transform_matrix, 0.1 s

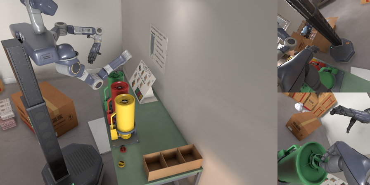R 539 30 1002, 19 15 -97, -31 95 9, 0, tips 16 40 124, 16 55 125, 6 45 63, -10 43 56, -22 42 51. L 466 240 1061, 10 -5 -99, 88 47 6, 96, tips 15 36 106, 21 -130 107, 4 -131 108, -13 -131 105, -31 -125 84. Base. Camera -218 -1171 1779, 53 63 -57, 77 -63 2
right matrix: -0.931 -0.309 0.193 0.539 -0.283 0.947 0.152 0.030 -0.230 0.087 -0.969 1.002; gripper: 0.000; thumb: 0.016 0.040 0.124; index: 0.016 0.055 0.125; middle: 0.006 0.045 0.063; ring: -0.010 0.043 0.056; little: -0.022 0.042 0.051
left matrix: -0.461 0.882 0.096 0.466 0.883 0.467 -0.045 0.240 -0.085 0.064 -0.994 1.061; gripper: 0.096; thumb: 0.015 0.036 0.106; index: 0.021 -0.130 0.107; middle: 0.004 -0.131 0.108; ring: -0.013 -0.131 0.105; little: -0.031 -0.125 0.084
base: 0.000 0.000 0.000

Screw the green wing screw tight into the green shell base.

right matrix: -0.931 -0.309 0.194 0.535 -0.283 0.947 0.152 0.029 -0.231 0.087 -0.969 1.001; thumb: 0.018 0.055 0.118; index: 0.019 0.040 0.120; ring: -0.011 0.042 0.056
left matrix: -0.461 0.882 0.096 0.466 0.883 0.467 -0.044 0.240 -0.084 0.064 -0.994 1.062; middle: 0.004 -0.131 0.107; ring: -0.012 -0.130 0.105
